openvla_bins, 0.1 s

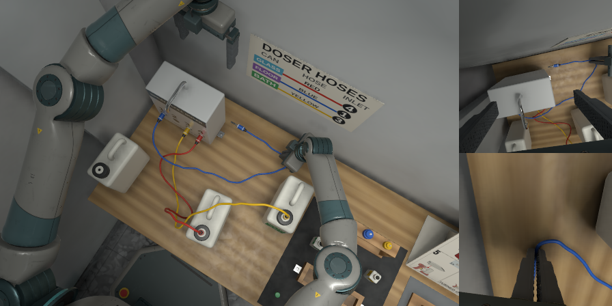R 196 9 1217, -21 7 98, -62 76 -19, 5. L -53 -254 821, 0 24 97, 82 56 -13, 128. Camera 2000, 0 -24 -97

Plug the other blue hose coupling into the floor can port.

128 128 128 128 128 128 1 128 128 128 128 128 128 255
